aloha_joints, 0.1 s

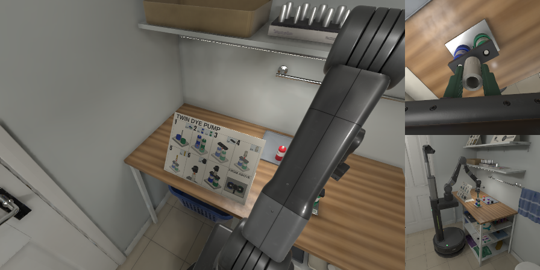R joints 11 38 99 0 43 -166, 476 -146 163, -1 0 -100, -42 -91 0, 27. Torso joints 534. Base. Head 29 43. Camera -95 39 781, 64 35 -68, 48 -88 0
[0.188, 0.665, 1.723, -0.002, 0.758, -2.899, 0.24, 0.534, 0.000, 0.000, 0.000, 0.498, 0.749]

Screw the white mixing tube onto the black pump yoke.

[0.188, 0.678, 1.728, -0.001, 0.739, -2.898, 0.11, 0.534, 0.000, 0.000, 0.000, 0.498, 0.748]
